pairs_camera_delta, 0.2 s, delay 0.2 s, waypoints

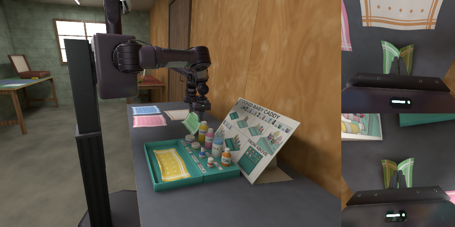R 197 45 1133, -1 95 32, -97 7 -23, 2. L 155 -17 1312, -1 95 32, 97 -7 23, 2. Base. Camera 493, 1 -95 -32

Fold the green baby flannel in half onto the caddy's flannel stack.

R: position x=+0 y=-39 z=-13 rotation rx=-0.2 ry=+1.5 rz=+0.2 grip=-2 | L: position x=+1 y=-38 z=-12 rotation rx=+0.1 ry=+1.2 rz=+0.3 grip=-2 | base forward=+0 left=+0 turn_left=+0.0
